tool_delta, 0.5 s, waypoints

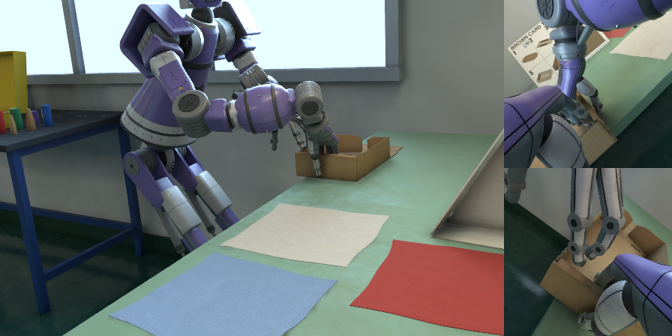R 148 411 1399, -7 99 -11, 50 13 86, 6, tips 15 42 123, 21 62 123, 4 64 124, -13 61 121. L 76 353 1484, 11 99 -10, -71 14 69, 96, tips 15 12 123, 23 -103 125, 4 -106 125, -13 -107 121. Base. Camera 1228, -2 27 96, 100 8 0

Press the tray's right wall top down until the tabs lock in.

R502499511501501500495t501510496i500497500m500501500r500500500 L510499504499500500499t500501500i499496498m500500500r500499499 B500500500
